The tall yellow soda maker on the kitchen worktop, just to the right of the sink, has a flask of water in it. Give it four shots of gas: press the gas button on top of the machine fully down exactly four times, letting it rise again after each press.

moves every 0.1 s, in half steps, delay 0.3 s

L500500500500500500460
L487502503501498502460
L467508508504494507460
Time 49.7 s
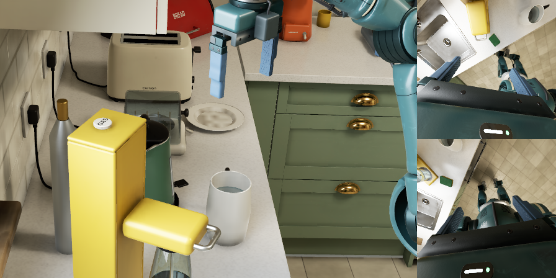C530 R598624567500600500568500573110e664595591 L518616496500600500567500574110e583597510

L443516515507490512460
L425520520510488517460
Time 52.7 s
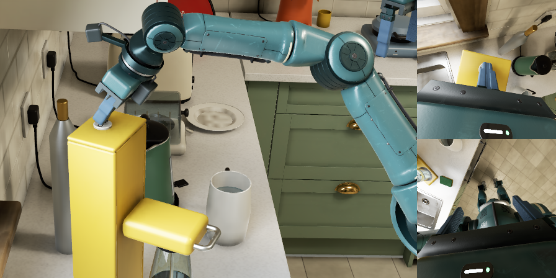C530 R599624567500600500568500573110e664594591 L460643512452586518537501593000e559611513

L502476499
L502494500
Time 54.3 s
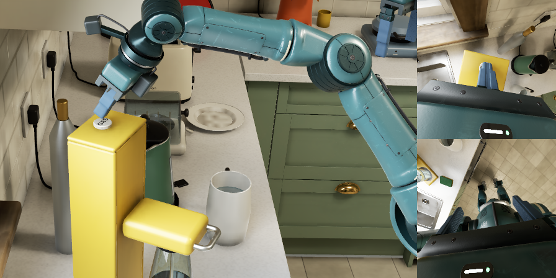C530 R598624567500600500568500573110e664595591 L461641511453587518537500593000e559611512

L498516501
L500504502
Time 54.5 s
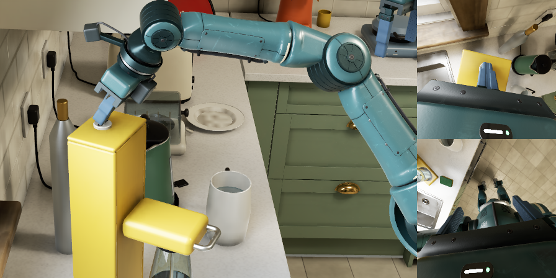C530 R598624567500600500568500573110e664595591 L460643511453586518537500593000e559611513

L502490500
L502478500
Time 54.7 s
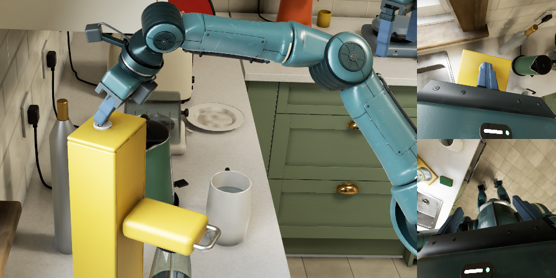C530 R599624567500600500568500574110e664594591 L460643511452586518537501593000e559611514

L502476500
L500496498
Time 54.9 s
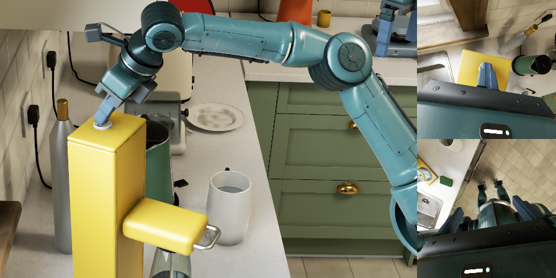C530 R598624567500600500568500573110e664595591 L460643512453586518537500593000e559611513

L498520500e504496501
L498530501
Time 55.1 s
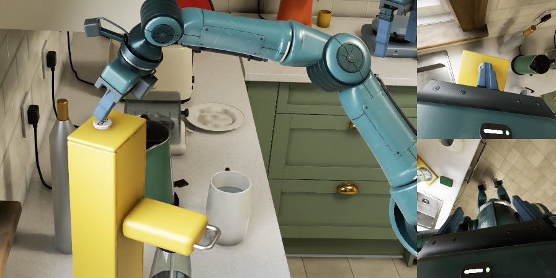C530 R598624567500600500568500573110e664595591 L461641512453587518537500593000e559611513

L498526501
L498518501
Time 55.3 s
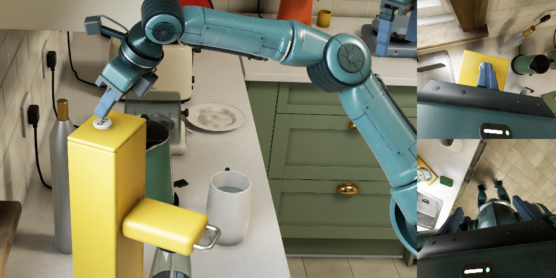C530 R598624567500600500568500573110e664595591 L461641511453587518537500593000e558611512

hold
hold
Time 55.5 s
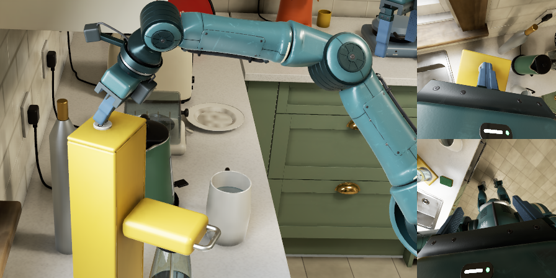C530 R598624567500600500568500574110e664594591 L460643512453586518537500593000e559611513

L502500499
L509482496
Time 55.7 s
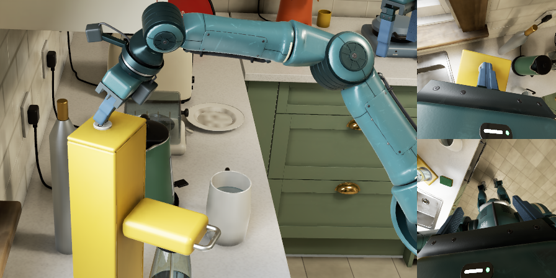C530 R599624567499600500568500574110e664594591 L460643512452586518537501593000e559611513

L526458488
L548444481500500500540
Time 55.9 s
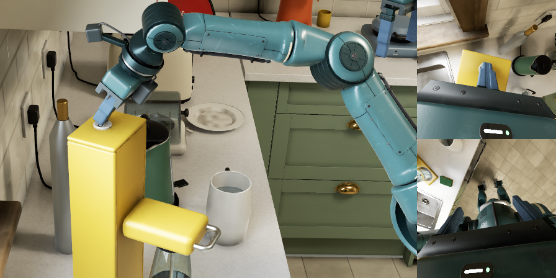C530 R599624567500600500568500574110e664594591 L460643512452586518537501593000e559611513

L570448474500500500540
L580462468500500500540
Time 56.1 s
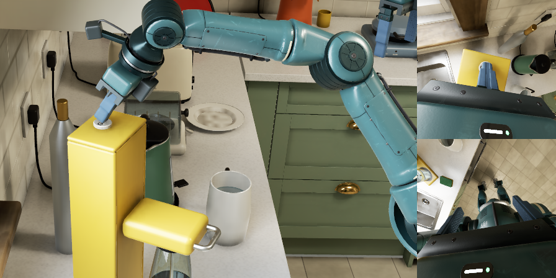C530 R598624567500600500568500573110e664595591 L462641511453587518537500593000e560610513

L580476466500500500540e574462502
L576486467500500498540
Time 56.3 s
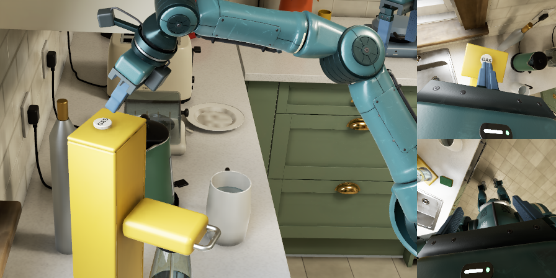C530 R598624567500600500568500573110e664595591 L468635509453586518537500593003e564607512

L566490473500500498540
L555494477500500500540
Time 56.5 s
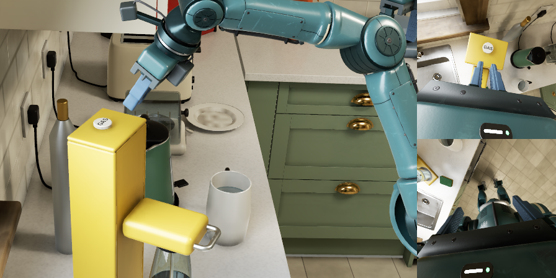C530 R598624567500600500568500573110e664594591 L477631505453586519537500593021e571603513

L541498483498500500540
L530500489498500500540
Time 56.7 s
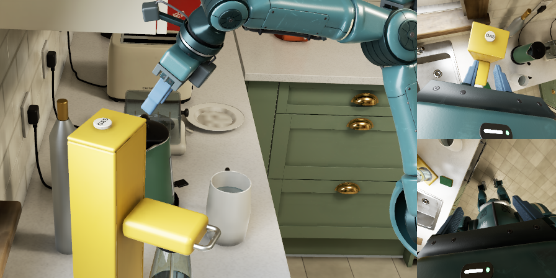C530 R598624567500600500568500573110e664595591 L485630502453586519537500593039e579599513

L516500494500500498540
L505500497500500498539
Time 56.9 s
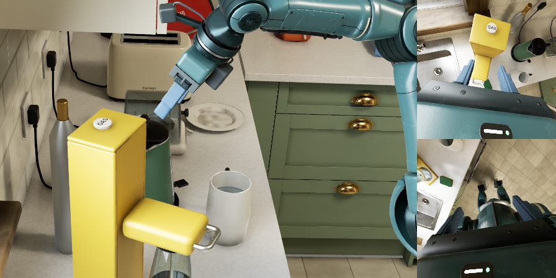C530 R598624567500600500568500573110e664595591 L491629499453586519537500593057e585598514

hold
L498500501500500500500
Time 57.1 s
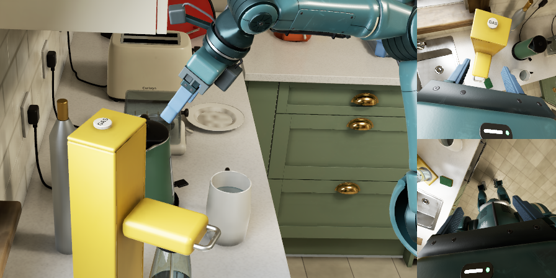C530 R598624567500600500568500574110e664595591 L494629498453586519537500593075e588597515

hold
L500500500
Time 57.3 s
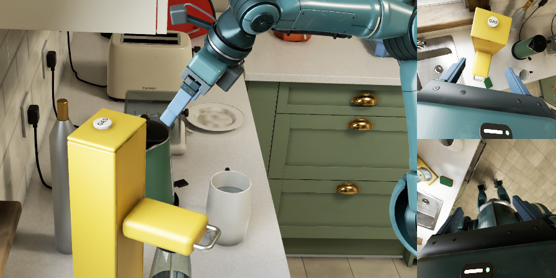C530 R598624567500600500568500573110e664595591 L494629498454587519537500593093e588597515

hold
hold
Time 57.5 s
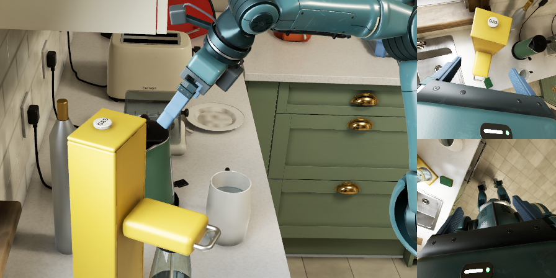C530 R598624567500600500568500574110e664595591 L494629498454587519537500593109e588597515

hold
hold
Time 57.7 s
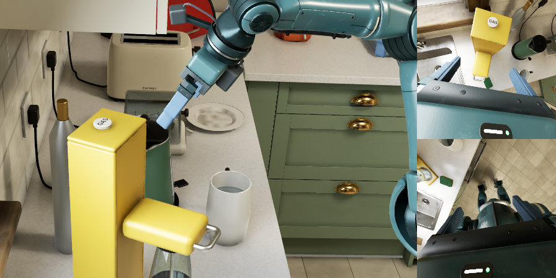C530 R598624567500600500568500573110e664595591 L494629498454587519537500593109e588597515

hold
hold
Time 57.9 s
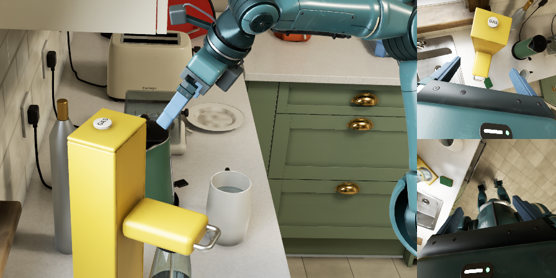C530 R598624567500600500568500573110e664595591 L494629498454587519537500593109e588597515

hold
hold
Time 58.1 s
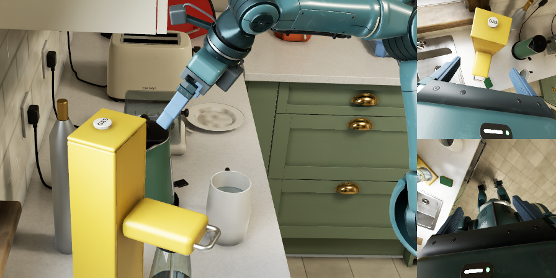C530 R598624567500600500568500573110e664595591 L494629498454587519537500593109e588597515

hold
hold
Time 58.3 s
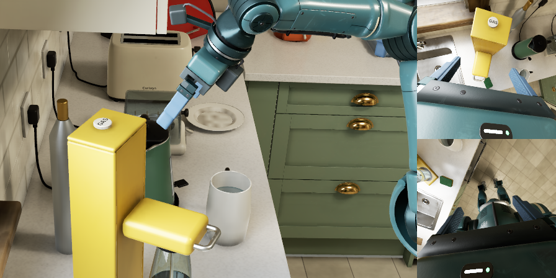C530 R598624567500600500568500573110e664595591 L494629498454587519537500593109e588597515

done
